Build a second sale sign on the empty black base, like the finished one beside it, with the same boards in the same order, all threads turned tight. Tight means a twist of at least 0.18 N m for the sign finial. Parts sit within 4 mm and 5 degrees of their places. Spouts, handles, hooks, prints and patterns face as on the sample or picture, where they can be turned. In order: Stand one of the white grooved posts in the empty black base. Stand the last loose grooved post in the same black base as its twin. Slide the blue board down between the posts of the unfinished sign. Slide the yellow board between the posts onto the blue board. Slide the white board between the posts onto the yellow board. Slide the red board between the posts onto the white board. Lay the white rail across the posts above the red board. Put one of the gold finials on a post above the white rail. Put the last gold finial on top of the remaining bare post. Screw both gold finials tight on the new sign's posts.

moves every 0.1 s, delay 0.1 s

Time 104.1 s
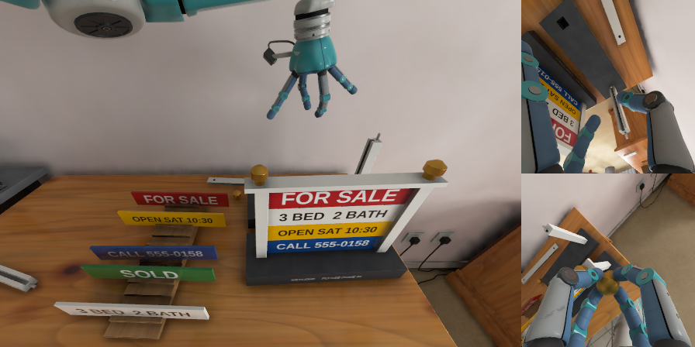C537 R584521292509589544500545410021t500483623i517500623m500518623r483500623e632485219 L533530350520598504472501596032t500523623i596500609m500477623r404500609e455486321 E526537

hold
hold
hold
hold
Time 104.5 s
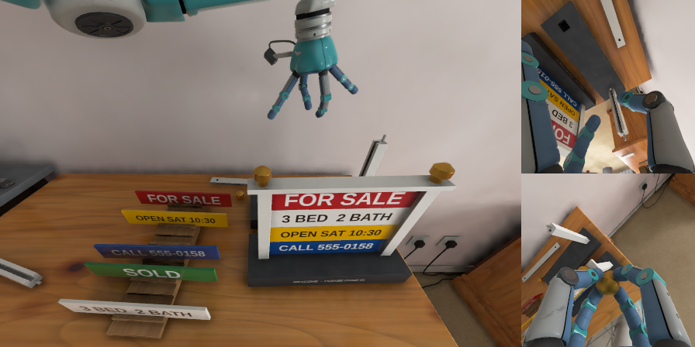C537 R584521291509589544500545410021t500483623i517500623m500518623r483500623e632485218 L533530350519598504472501596032t500523623i596500609m500477623r404500609e455486321 E526537

hold
hold
R500499500
hold
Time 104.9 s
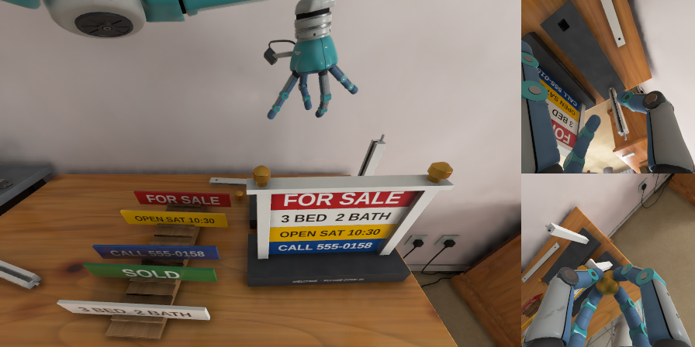C537 R584521291509589544500545411021t500483623i517500623m500518623r483500623e632485218 L533530350519598505472501596032t500523623i596500609m500477623r404500609e455486321 E526537

L499498500t500503500m500497500 B500500500
R499498498 L494498502
Ri484499492r515499493 L487498506
Ri484499492r515499493 L475496508
